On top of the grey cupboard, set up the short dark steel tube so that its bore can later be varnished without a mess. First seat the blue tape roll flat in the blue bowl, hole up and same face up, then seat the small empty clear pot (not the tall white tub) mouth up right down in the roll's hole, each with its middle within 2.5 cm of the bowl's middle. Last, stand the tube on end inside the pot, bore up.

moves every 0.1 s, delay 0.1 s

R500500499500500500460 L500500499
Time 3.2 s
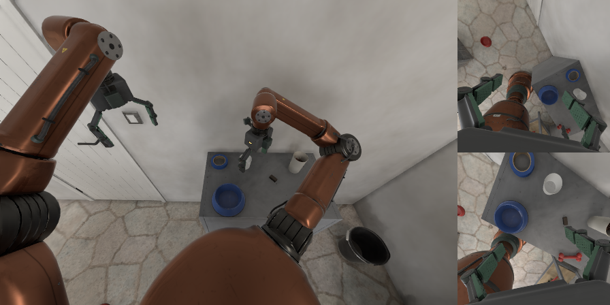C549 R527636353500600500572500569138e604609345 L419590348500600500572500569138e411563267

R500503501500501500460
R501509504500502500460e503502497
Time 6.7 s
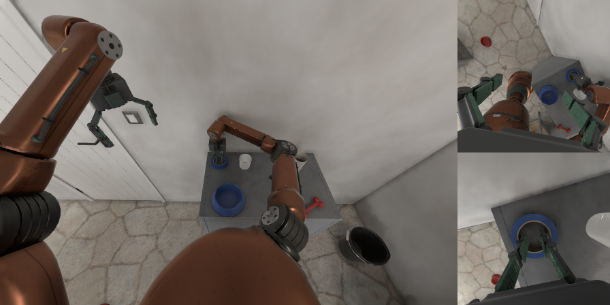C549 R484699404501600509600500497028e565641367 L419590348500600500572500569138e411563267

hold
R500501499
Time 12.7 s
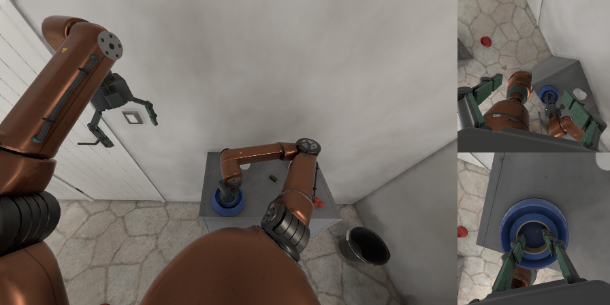C549 R499694338495600508584500555048e585630360 L419590348500600500572500569138e411563267

R500500500500500500496
R500495500
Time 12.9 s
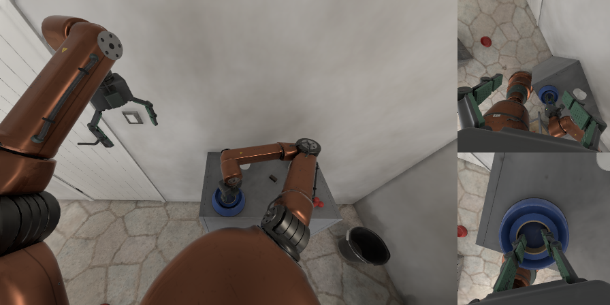C549 R499694338495600508583500555038e585630360 L419590348500600500572500569138e411563267

R500488499
R500475499
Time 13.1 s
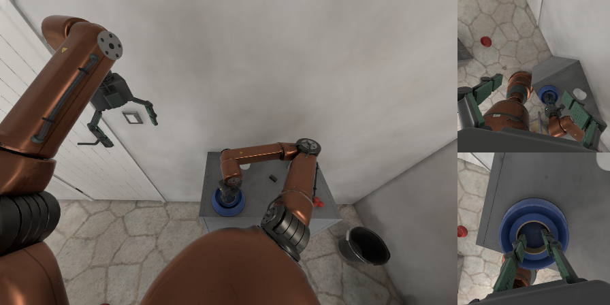C549 R499694338495600508583500555040e585630360 L419590348500600500572500569138e411563267

R500461499
R500455500
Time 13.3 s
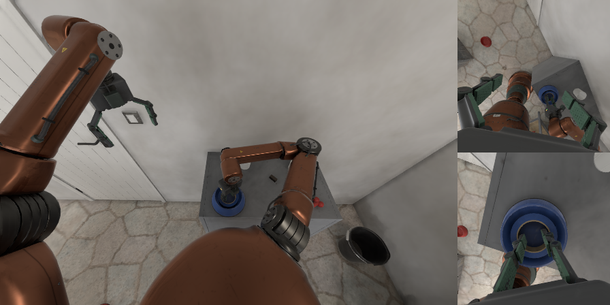C549 R499690338495600508583500555040e585627360 L419590348500600500572500569138e411563267

R500459500
R500471499
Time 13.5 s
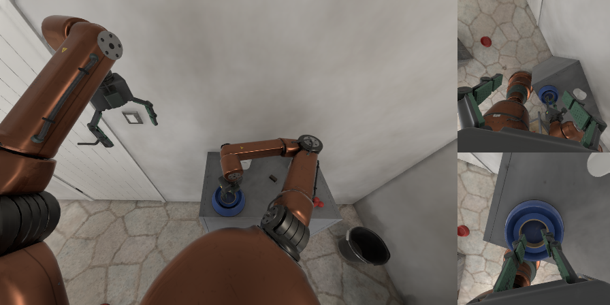C549 R499684338495600508583500555040e585625361 L419590348500600500572500569138e411563267

R500484500
hold
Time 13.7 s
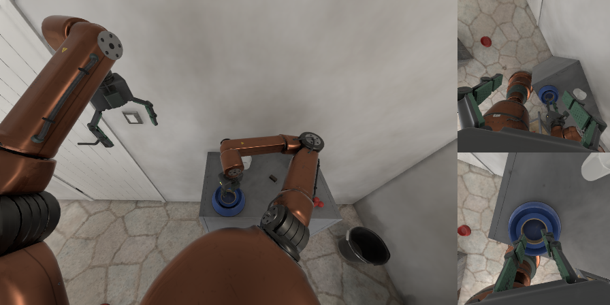C549 R500677338495600508583500555040e584621361 L419590348500600500572500569138e411563267

R500498500
hold
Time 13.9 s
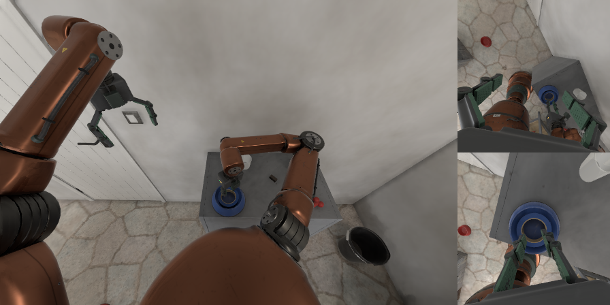C549 R500677338495600508583500555040e584621361 L419590348500600500572500569138e411563267

hold
R503500506499503500540
R507500515499506500540
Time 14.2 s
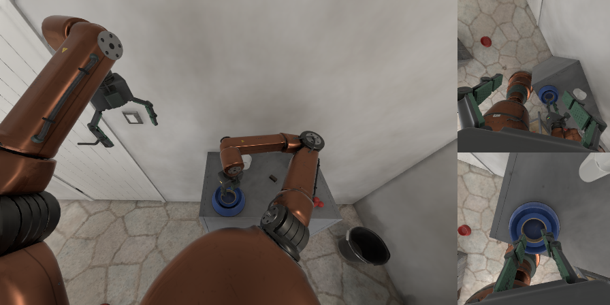C549 R500677338495600508583500555040e584621361 L419590348500600500572500569138e411563267

R514500531498512500540
R521500545498517500540
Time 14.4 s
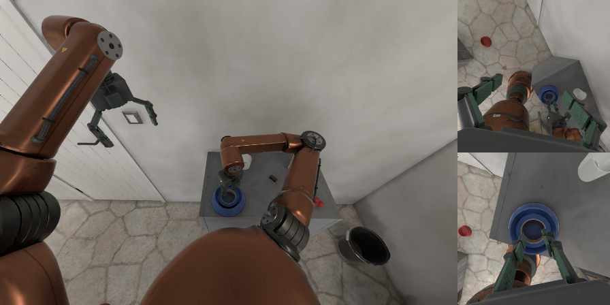C549 R500677340495600507585500553046e586620360 L419590348500600500572500569138e411563267

R526500558498522500540
R528500564498524499540e527458475
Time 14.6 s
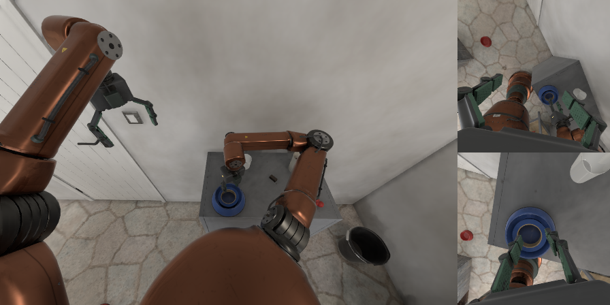C549 R503677346496600506589501546062e591615357 L419590348500600500572500569138e411563267

R529500567498525499532e518462479
R530500568498526499500e511470484
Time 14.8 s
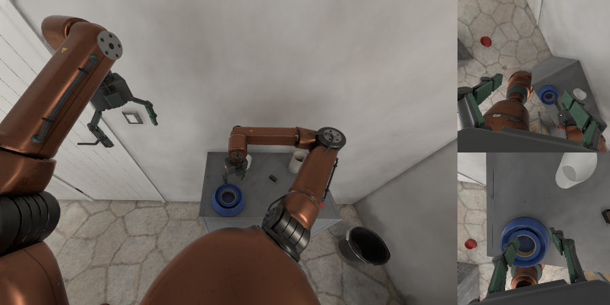C549 R509677359497600505595501531084e597605351 L419590348500600500572500569138e411563267

R531500568498526499500
R531501568498526499500
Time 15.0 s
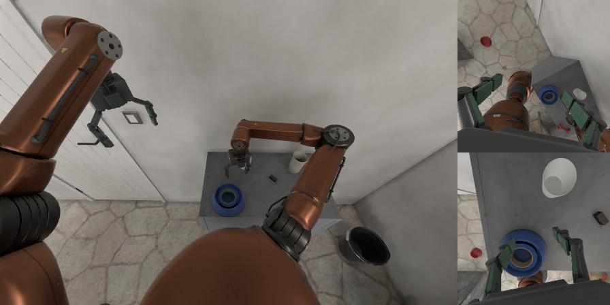C549 R513677370499600503599501517102e599601349 L419590348500600500572500569138e411563267

R529501565498525500500
R527501561498523500500
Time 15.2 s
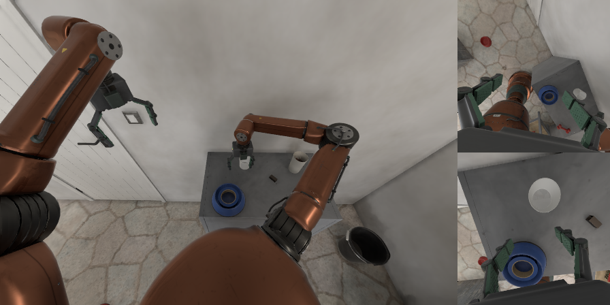C549 R517677378499600502600501506103e599600348 L419590348500600500572500569138e411563267

R522501549499519499500
R516500535500514499500
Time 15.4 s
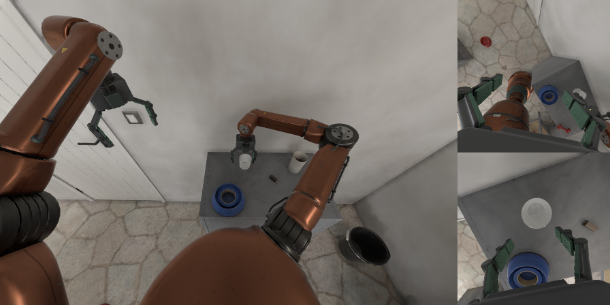C549 R523677390499600500599501490103e599603349 L419590348500600500572500569138e411563267

R508500519
R504500508501504499500
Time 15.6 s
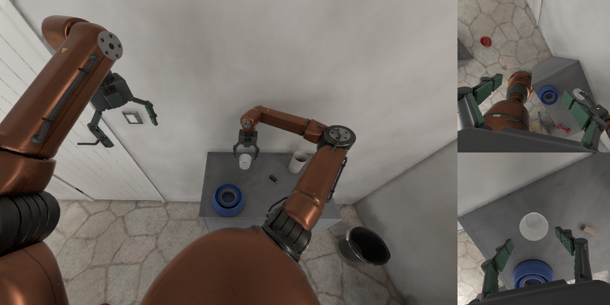C549 R525677396499600499598501482103e599605349 L419590348500600500572500569138e411563267

hold
hold
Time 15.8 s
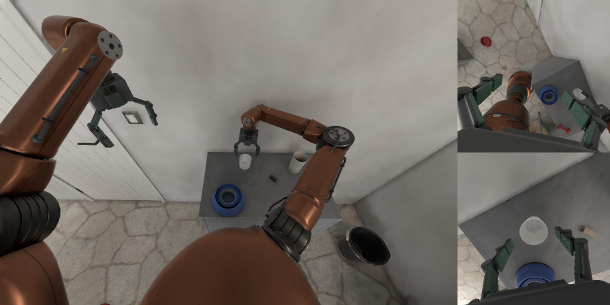C549 R526677397500600500598500480103e599605350 L419590348500600500572500569138e411563267

hold
hold
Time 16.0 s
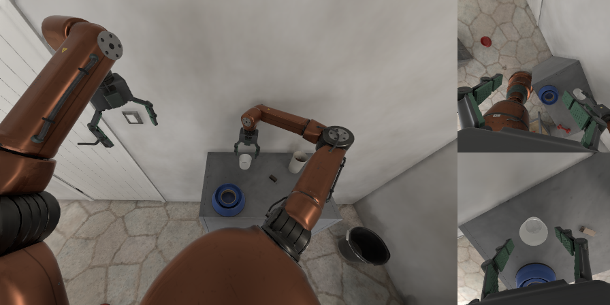C549 R526677397500600500598500480103e599605350 L419590348500600500572500569138e411563267

R499503500
R499507500
R499515500
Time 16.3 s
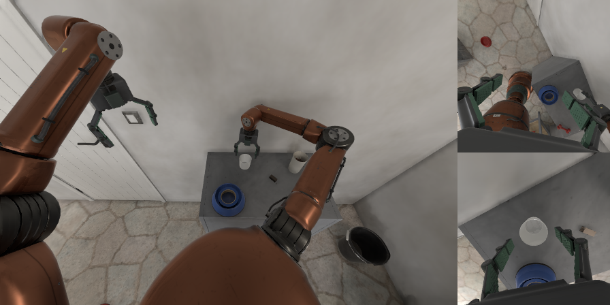C549 R526678397500600500598500480103e599605350 L419590348500600500572500569138e411563267

R500521500
R500526499
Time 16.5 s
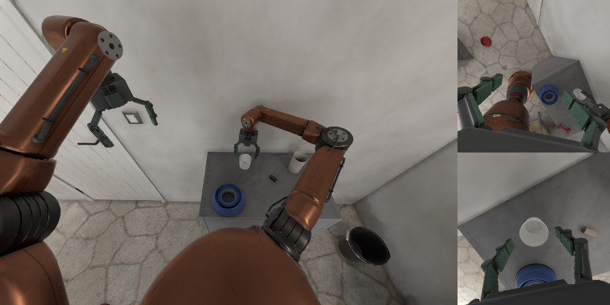C549 R526679397500600500598500480103e599606350 L419590348500600500572500569138e411563267

R500526499
R499521499
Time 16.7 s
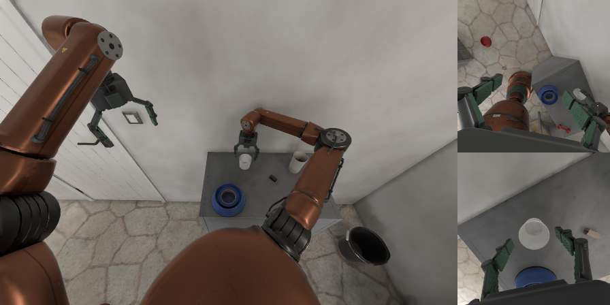C549 R526683397500600500598500480103e599609350 L419590348500600500572500569138e411563267

R499515499
R500508499
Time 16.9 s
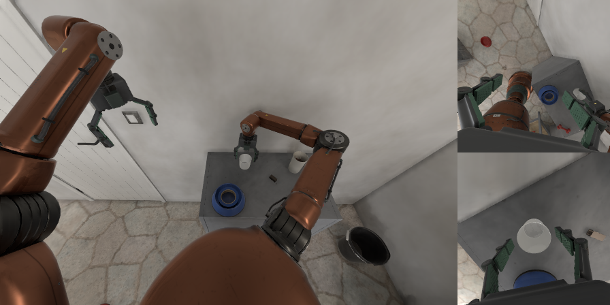C549 R526687397500600500598500480103e599611351 L419590348500600500572500569138e411563267

hold
hold
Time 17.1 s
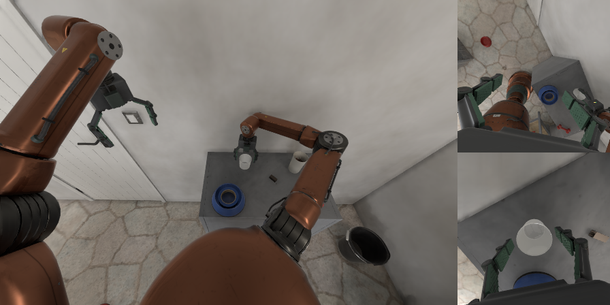C549 R526689397500600500598500480103e599612351 L419590348500600500572500569138e411563267

hold
R500500500500500500467
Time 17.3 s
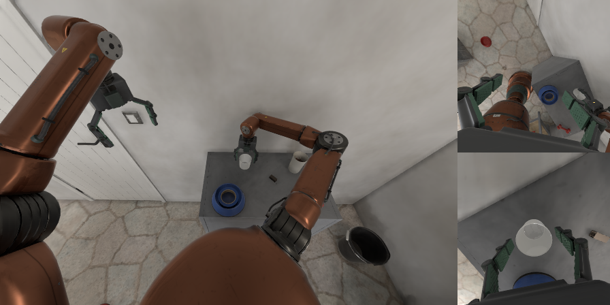C549 R526690397500600500598500480103e599612351 L419590348500600500572500569138e411563267

hold
hold
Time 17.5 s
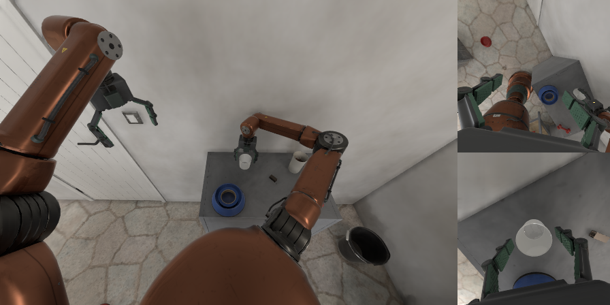C549 R526690397500600500598500480101e599612351 L419590348500600500572500569138e411563267

hold
hold
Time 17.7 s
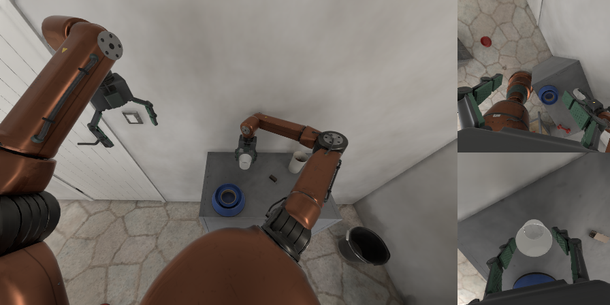C549 R526690397500600500598500480086e599612351 L419590348500600500572500569138e411563267

hold
hold
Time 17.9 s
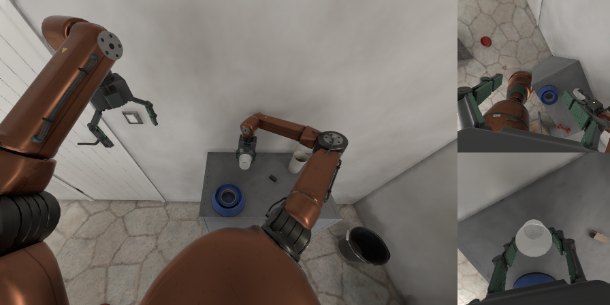C549 R526690397500600500598500480076e599612351 L419590348500600500572500569138e411563267

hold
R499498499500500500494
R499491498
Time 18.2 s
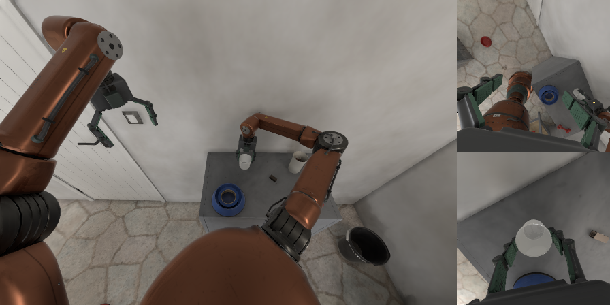C549 R526690397500600500598500480075e599612351 L419590348500600500572500569138e411563267

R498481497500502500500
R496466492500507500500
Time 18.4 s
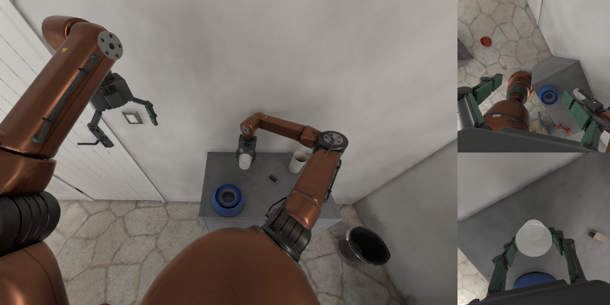C549 R526689397500600500598500480075e599612351 L419590348500600500572500569138e411563267

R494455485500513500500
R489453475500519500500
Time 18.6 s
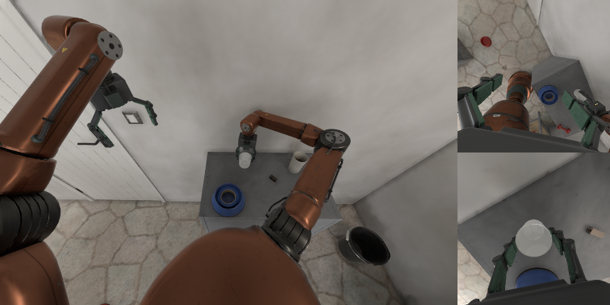C549 R525683396500600500597500476076e599609350 L419590348500600500572500569138e411563267

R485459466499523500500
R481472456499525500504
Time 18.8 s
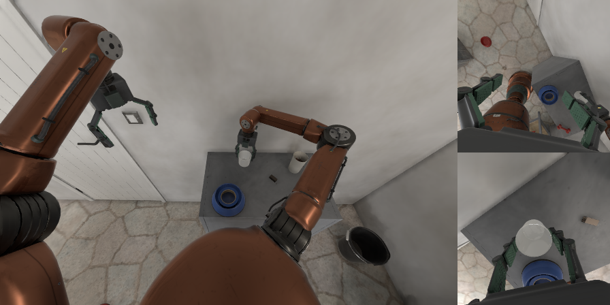C549 R523674391500600501593500463077e599601349 L419590348500600500572500569138e411563267

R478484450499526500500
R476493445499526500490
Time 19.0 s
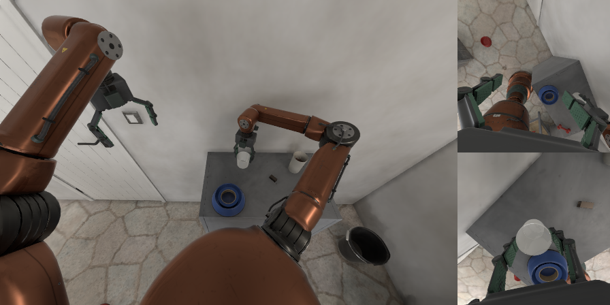C549 R520671383500600501587500450077e598597348 L419590348500600500572500569138e411563267

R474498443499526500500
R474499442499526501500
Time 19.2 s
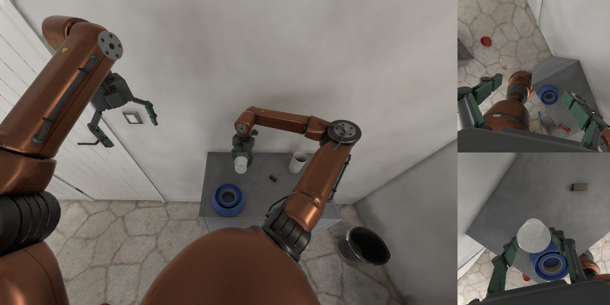C549 R517670377500600501580500441077e598597348 L419590348500600500572500569138e411563267

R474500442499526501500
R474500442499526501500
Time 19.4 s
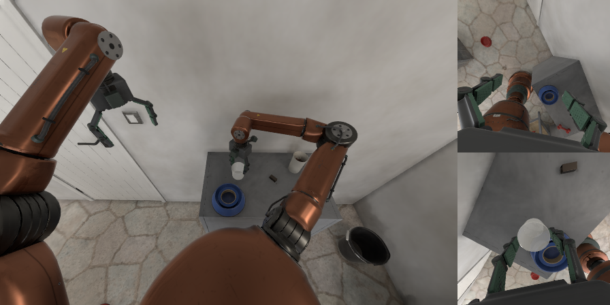C549 R512670368500600500571500430077e597600350 L419590348500600500572500569138e411563267

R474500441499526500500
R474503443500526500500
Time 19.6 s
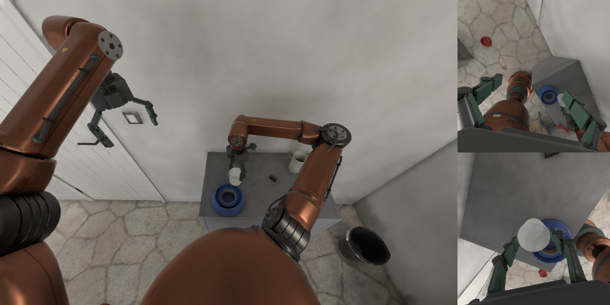C549 R508670358500600500560500420076e596604352 L419590348500600500572500569138e411563267

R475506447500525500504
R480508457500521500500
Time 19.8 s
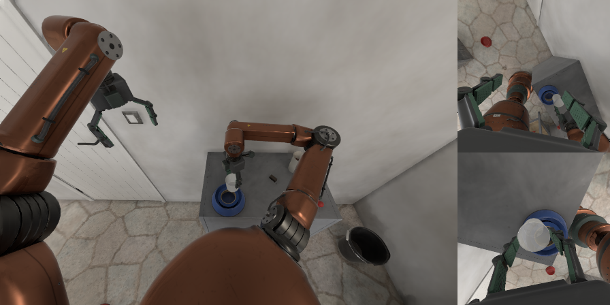C549 R504671349500600501548500412076e592610356 L419590348500600500572500569138e411563267

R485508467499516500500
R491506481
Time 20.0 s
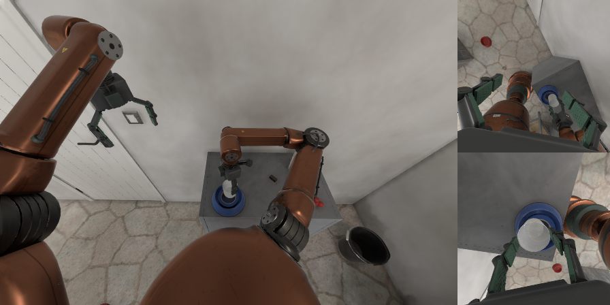C549 R501672342500600501537501407076e586616360 L419590348500600500572500569138e411563267

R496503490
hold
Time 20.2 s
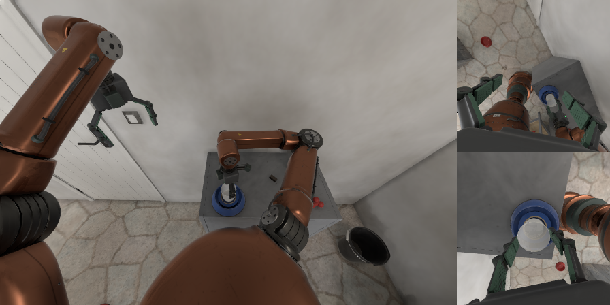C549 R499673339500600500532500405076e582619362 L419590348500600500572500569138e411563267

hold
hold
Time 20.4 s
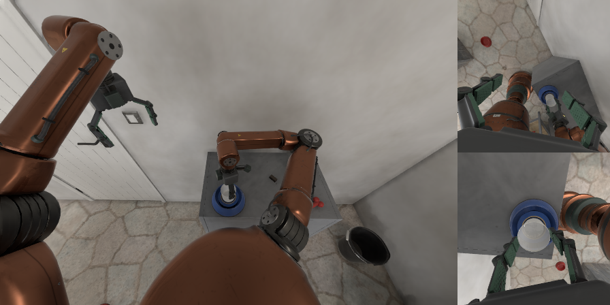C549 R499673339500600500532500405076e582620363 L419590348500600500572500569138e411563267

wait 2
R500503500
R500507499
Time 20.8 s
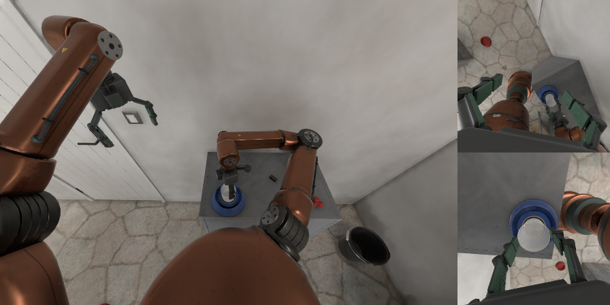C549 R499673339500600500532500405076e582620363 L419590348500600500572500569138e411563267

R500514499
R500519499
